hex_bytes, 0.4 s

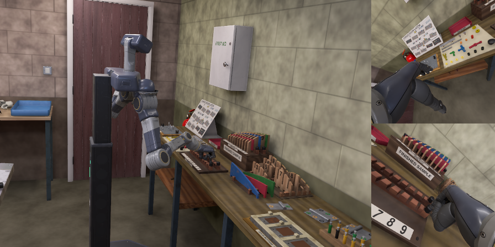R 189 644 1917, 33 93 16, 85 -37 38, 0, tips 21 44 81, 16 55 126, 6 44 74, -10 41 66, -22 39 60. L -317 421 2517, 0 100 0, -83 0 -56, 96, tips 15 12 123, 21 -106 124, 4 -106 125, -13 -107 122, -28 -104 102. Base. Camera 710, 2 22 98, 100 -7 0

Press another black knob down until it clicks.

7FC7CF8447F87FE7FFFFF8008008008047BA7E38008008008008008008008008007FE8047FF807803800000800800800800800800800800800800800800800800800800800800
